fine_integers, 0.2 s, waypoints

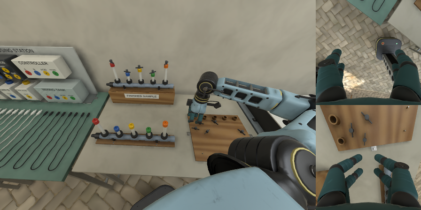R 324 -367 928, 0 1 -100, -77 64 1, 25, tips 19 -21 131, 19 21 131, -19 21 131, -19 -21 131. L 327 375 1068, 0 0 -100, 0 -100 0, 112, tips 19 66 131, 19 -66 131, -19 -66 131, -19 66 131. Base. Head -29 47. Camera 121 -39 1389, 60 -34 -73, -49 -87 0
32407,-36688,92800,-13317,28416,206,2534,1859,-2069,13128,1857,2085,13106,-1857,2068,13095,-1857,-2093,13106,32735,37543,106843,31415,5,-14,11170,1857,6610,13104,1857,-6606,13105,-1857,-6606,13105,-1857,6614,13101,0,0,0,-5125,8179

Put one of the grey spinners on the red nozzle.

31984,-39286,88047,-12201,28941,23,2536,1859,-2072,13125,1857,2093,13101,-1857,2076,13089,-1857,-2099,13101,32759,37568,106820,31420,5,-20,11170,1857,6610,13104,1857,-6606,13105,-1857,-6606,13105,-1857,6614,13101,-2,19,-2,-5112,8179
